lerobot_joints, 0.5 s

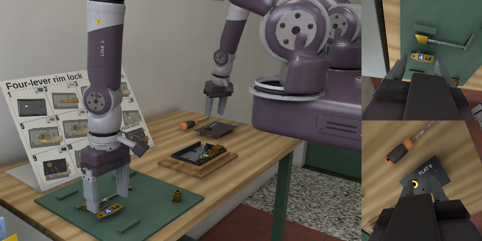R joints 13 53 13 93 -21 9 32, 514 -309 75, 21 -10 -97, -43 -90 1, 46. L joints 27 54 11 110 1 5 -28, 373 344 44, 0 0 -100, 0 -100 0, 74. Torso joints 830. Base. Camera -158 789 424, 58 -76 -29, -79 -61 1
{"right_j1.pos": 13.5, "right_j2.pos": 53.4, "right_j3.pos": 12.7, "right_j4.pos": 92.8, "right_j5.pos": -20.8, "right_j6.pos": 8.5, "right_j7.pos": 32.1, "right_grip.pos": 49, "left_j1.pos": 26.5, "left_j2.pos": 54.2, "left_j3.pos": 10.7, "left_j4.pos": 109.7, "left_j5.pos": 0.8, "left_j6.pos": 5.3, "left_j7.pos": -27.5, "left_grip.pos": 79, "t1.pos": 830.3, "forward.pos": 0.0, "left.pos": 0.0, "turn_left.pos": 0.0}

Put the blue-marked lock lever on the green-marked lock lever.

{"right_j1.pos": 13.5, "right_j2.pos": 53.4, "right_j3.pos": 12.7, "right_j4.pos": 92.8, "right_j5.pos": -20.8, "right_j6.pos": 8.5, "right_j7.pos": 32.1, "right_grip.pos": 49, "left_j1.pos": 26.2, "left_j2.pos": 57.4, "left_j3.pos": 11.5, "left_j4.pos": 107.5, "left_j5.pos": 1.0, "left_j6.pos": 3.6, "left_j7.pos": -27.4, "left_grip.pos": 79, "t1.pos": 830.3, "forward.pos": -0.2, "left.pos": 0.1, "turn_left.pos": 0.0}
